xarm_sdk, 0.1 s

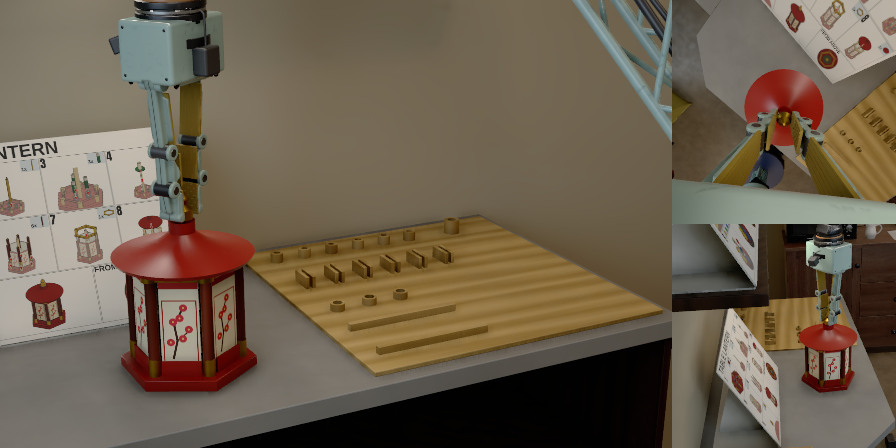R 781 423 244, 0 0 -100, 60 -80 0, 28. Camera -580 852 675, 86 -41 -31, -44 -90 0
arm.set_servo_cartesian([781.3, 423.5, 243.6, 179.8, 0.0, 36.6])
arm.set_gripper_position(135)

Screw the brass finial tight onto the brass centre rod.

arm.set_servo_cartesian([781.4, 423.4, 242.6, 179.9, -0.5, 15.1])
arm.set_gripper_position(0)
